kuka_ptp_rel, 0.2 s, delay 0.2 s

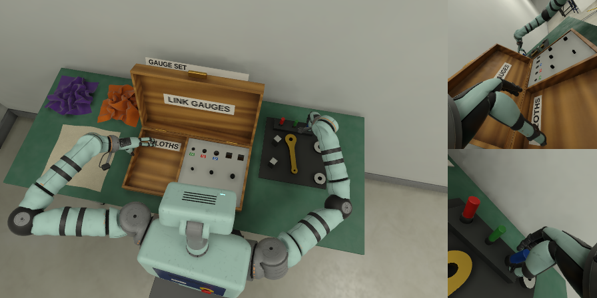R joints 76 62 -39 77 88 -85 48, 691 -315 63, 0 0 -100, 100 7 0, 29, tips 13 18 104, 18 59 106, 3 60 105. L joints 95 133 -83 130 164 -52 -44, 381 329 127, 15 -21 -97, -57 78 -26, 81, tips 13 10 103, 18 -89 104, 3 -90 105. Torso joints 148. Base. Camera 96 -82 1107, 35 9 -93, 25 -97 0

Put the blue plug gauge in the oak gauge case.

R: GRIP(13.1)
R: SET_thumb({thumb_x -0.9, thumb_y 3.0, thumb_z 0.1})
R: SET_index({index_x 0.0, index_y -4.7, index_z 0.1})
R: SET_middle({middle_x 0.0, middle_y -3.4, middle_z 0.0})
